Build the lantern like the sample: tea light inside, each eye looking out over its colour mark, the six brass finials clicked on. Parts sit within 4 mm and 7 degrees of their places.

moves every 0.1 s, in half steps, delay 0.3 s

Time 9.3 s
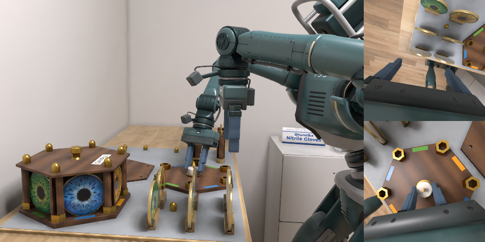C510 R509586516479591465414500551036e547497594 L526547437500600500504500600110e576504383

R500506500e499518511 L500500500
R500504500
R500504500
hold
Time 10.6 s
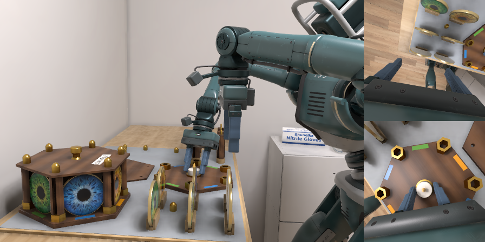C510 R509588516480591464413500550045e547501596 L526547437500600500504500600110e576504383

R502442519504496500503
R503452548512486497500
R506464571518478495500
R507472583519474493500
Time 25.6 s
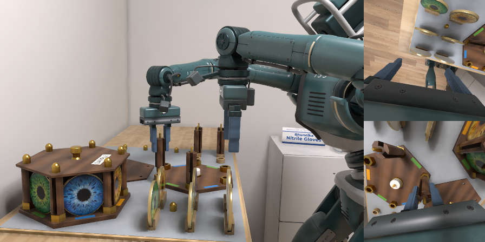C510 R484568504500600499409500458027e539508556 L526547437500600500504500600110e576504383

hold
R501500503
hold
hold
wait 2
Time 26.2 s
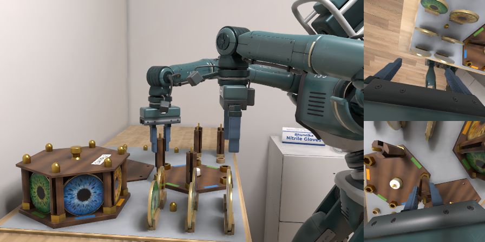C510 R484568504500600499409500458027e538508557 L526547437500600500504500600110e576504383

R500504500
R498508499499500502500
R498510499
R500508500
R500510500
R500510500
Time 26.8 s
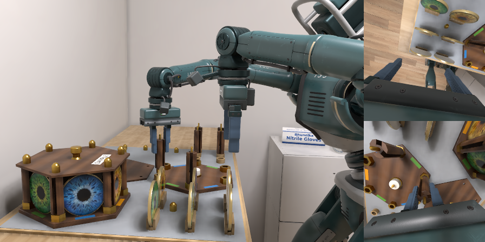C510 R484569504499600499409499458027e538508557 L526547437500600500504500600110e576504383

R500510500
R500510500
R500510500
R500510500
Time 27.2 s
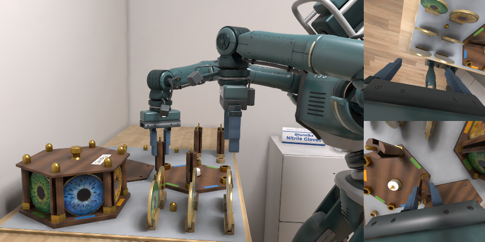C510 R484571504499600499409499458027e538509557 L526547437500600500504500600110e576504383

R500510500
R500508500
hold
R500502500
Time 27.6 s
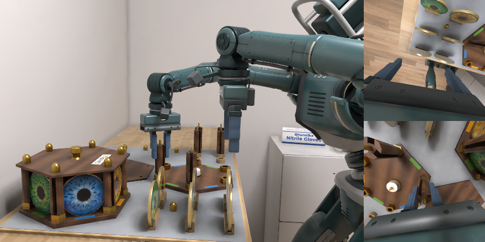C510 R484573504499600499409499458027e538510557 L526547437500600500504500600110e576504383

hold
hold
R500502500500500500510
R500502500500500500509
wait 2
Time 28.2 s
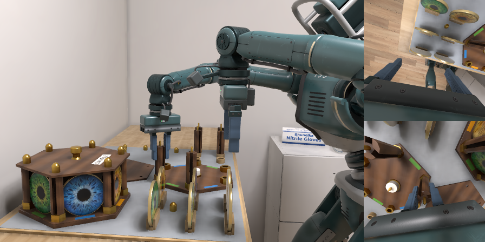C510 R484574504499600499409499458031e538511557 L526547437500600500504500600110e576504383

R500490500
R500472500
R498450499
R500432500
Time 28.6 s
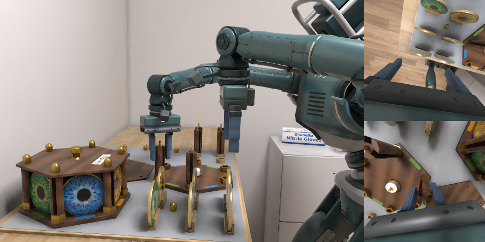C510 R484574504499600499409499458036e538511557 L526547437500600500504500600110e576504383

R506434514500504500512e507456512
R515446538500508500500
R527468568501512498500
R536490591501516498500
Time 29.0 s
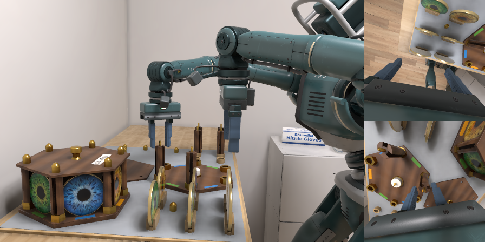C510 R484561505499600499409499459041e539504558 L526547437500600500504500600110e576504383

R542502602500518500500
R543506605500518500500
R545506606501518498500
R544504608501518498500e547486600
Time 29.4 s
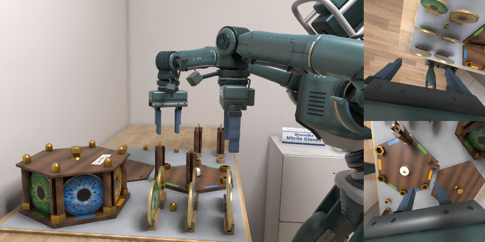C510 R490557520499600499405499468048e541498573 L526547437500600500504500600110e576504383

R543504605501518498500e552490591
R544504603501518498500e555498589
R543506605501518498500e559504584
R543506605500518500500e566506580
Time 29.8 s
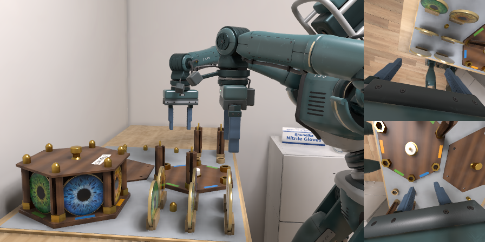C510 R500558546499600499402499482048e552494601 L526547437500600500504500600110e576504383

R543504605500518500500
R542504602501518498500
R537504589501516498500
R527502564501512498500
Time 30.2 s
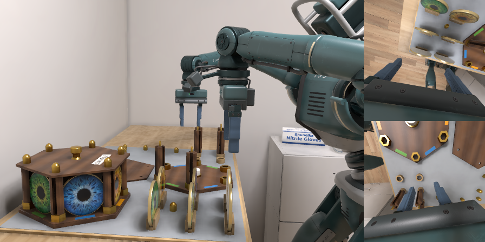C510 R509559568499600499400499496048e566496619 L526547437500600500504500600110e576504383

R515502538503508499500
R506502516
hold
hold
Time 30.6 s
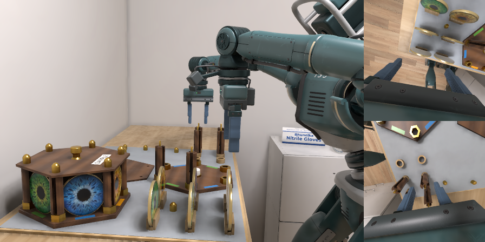C510 R515560583499600499400499505048e576500628 L526547437500600500504500600110e576504383

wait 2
R498512499500492500500
R498526499500484500500
R499538502498482499500
R499544502498484499500e498512504
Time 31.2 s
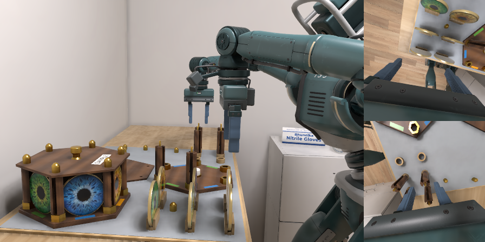C510 R515560583499600500400499505048e576500628 L526547437500600500504500600110e576504383

R499548502e496508500
R498546499
R500538500
R500530500499500502500
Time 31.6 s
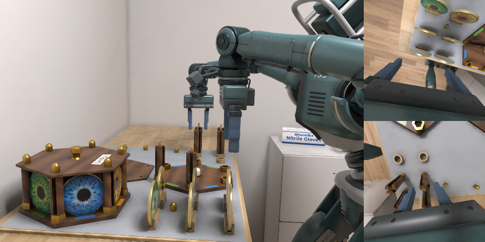C510 R515569584500600499400500493048e575502628 L526546437500600500504500600110e576504383

R500518500
R500506500
hold
R500500500500500500460
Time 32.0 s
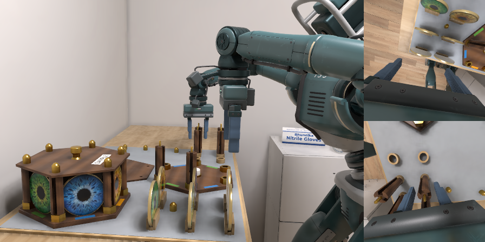C510 R514576584499600499400499492048e574505628 L526547437500600500504500600110e576504383

R500500500500500500460
R500500500500500500460
R501500498500500500462
hold
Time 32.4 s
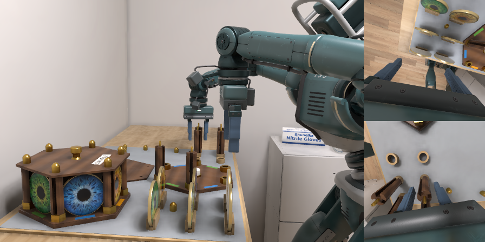C510 R514577584499600499400499492047e574505628 L526547437500600500504500600110e576504383

hold
hold
hold
hold
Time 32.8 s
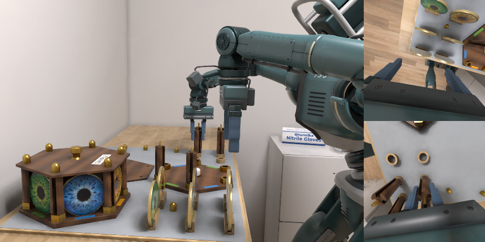C510 R515577584499600499400499492027e574505628 L526547437500600500504500600110e576504383

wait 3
R500482500
R500466496
R505458476500496500500
R511460450500492500500
R516470421501490498500
R520484403501490498500e459472460
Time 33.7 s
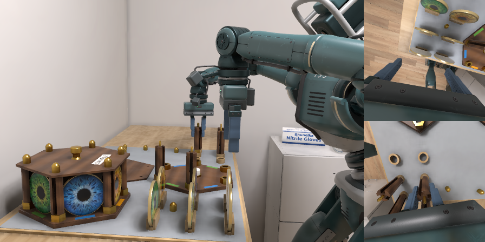C510 R515571582499600499400499491027e574503628 L526547437500600500504500600110e576504383

R522492395500488500500e454472453
R522494395500488500500e452476448
R522494395498488499500e452480444
R522494395498486499500e452482437
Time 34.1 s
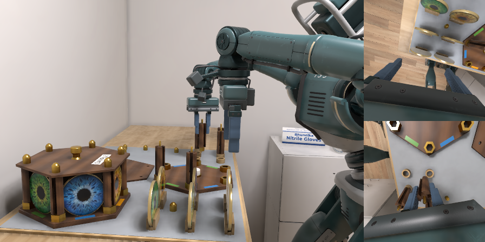C510 R519567563500600500401500484027e567497620 L526547437500600500504500600110e576504383

R522492395500486500500e454482434
R522492393500488500500e454482425
R522494395497488501500e459486423
R521494397498488499500e463488420
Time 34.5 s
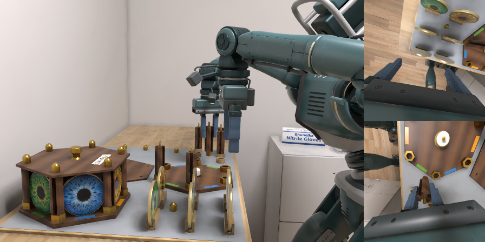C510 R524566540500600500403500474027e556493606 L526547437500600500504500600110e576504383

R521494397500486500500
R521494397500486500500
R521498401498488499500
R518502411497490501500
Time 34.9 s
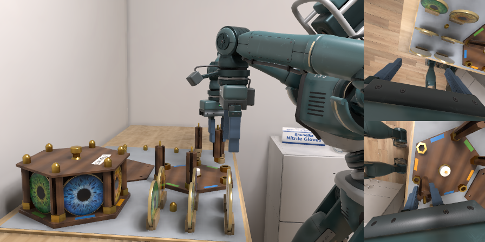C510 R529564520501600500406501467027e550491593 L526546437500600500504500600110e576504383

R512516443499494502500
R505528476
R499522497
R499508502
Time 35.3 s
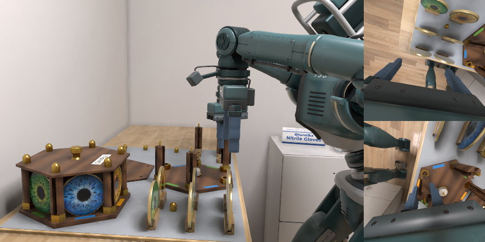C510 R533565501500600500409500459027e544491575 L526547437500600500504500600110e576504383

hold
hold
R499502502500498500500
R499506502498498499500
R499510502
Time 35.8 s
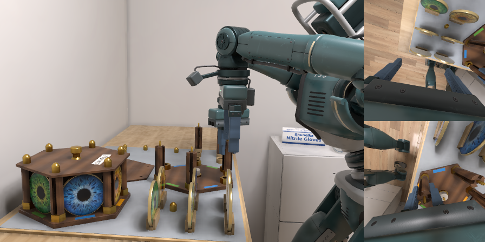C510 R533568499500600500409500459027e543493572 L526547437500600500504500600110e576504383

R497510501
R500508500
R500508500
R500510500
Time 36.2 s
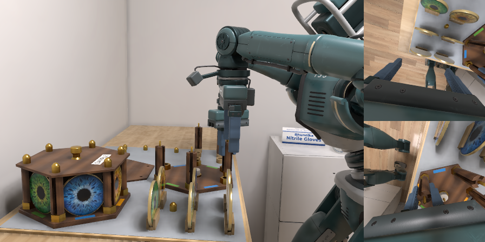C510 R533570500501600499409500458027e543494572 L526547437500600500504500600110e576504383

R500510500e500498496
R501512498
R501510498
R501510498
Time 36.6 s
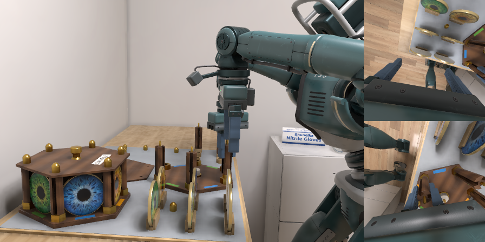C510 R533571500500600499409500458027e542494572 L526547437500600500504500600110e576504383

R501508498
R501508498
hold
hold
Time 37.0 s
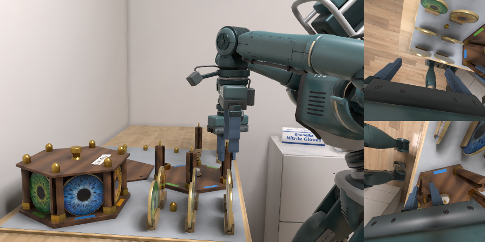C510 R533574500500600500409500458027e542495571 L526547437500600500504500600110e576504383

R500500500500500500500
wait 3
R500500500500500500510
R500500500500500500509
hold
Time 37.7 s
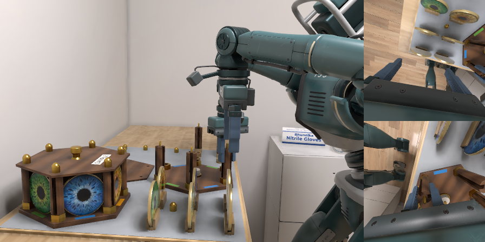C510 R533574500500600500409500458027e542495571 L526547437500600500504500600110e576504383

hold
hold
R500486500498500499500
R500468500
R502448501
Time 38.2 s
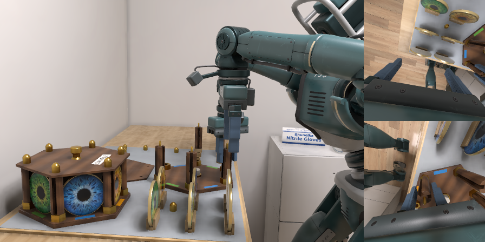C510 R533574500500600500409500458037e542495571 L526547437500600500504500600110e576504383

R502434501500500500512
R499436520
R501452545500502500500
R504474575500504500500
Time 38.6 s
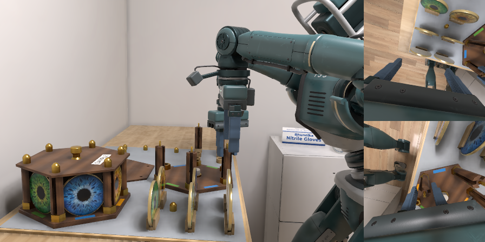C510 R533566500500600499409500458037e544491573 L526547437500600500504500600110e576504383

R507494596500506500500e530492590
R507506610501506498500e537500598
R506506612501506498500
R506506612501508498500
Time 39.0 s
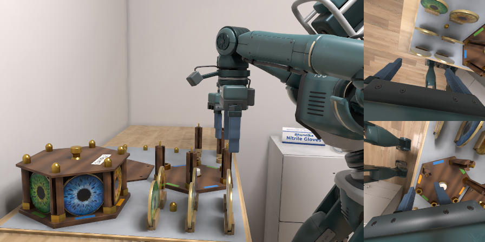C510 R534557511500600499409499460048e549487588 L526547437500600500504500600110e576504383

R507506610502508501500
R507506610502506501500
R507506610500506500500e571524583
R507506610501506498500e576526577
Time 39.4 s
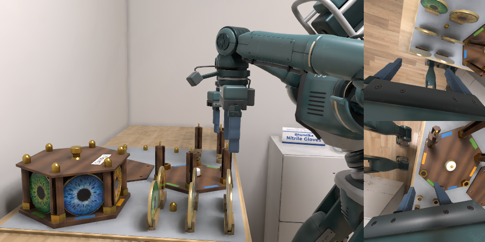C510 R535558535500600498406500465048e559491609 L526547437500600500504500600110e576504383

R505506609503506499500e575534569
R505506609502506501500e579540562
R505506605502506501500e577540552
R505504587501506498500e561536538
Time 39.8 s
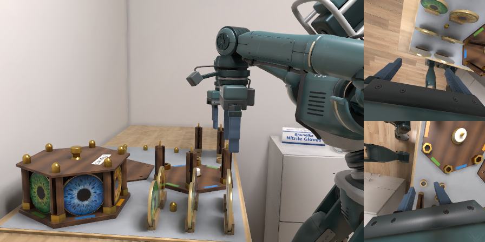C510 R536560556500600498405500468048e571495623 L526547437500600500504500600110e576504383

R503502559501504498500e541522522
R501502531
R499500511
hold
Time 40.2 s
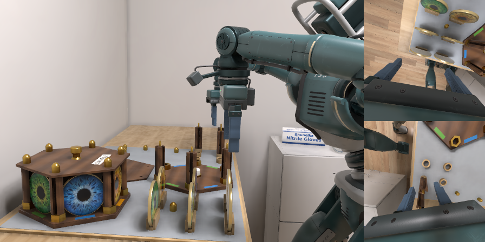C510 R537561577500600498404499472048e587504634 L526546437500600500504500600110e576504383

hold
R500500500
hold
R500504500
R500516500
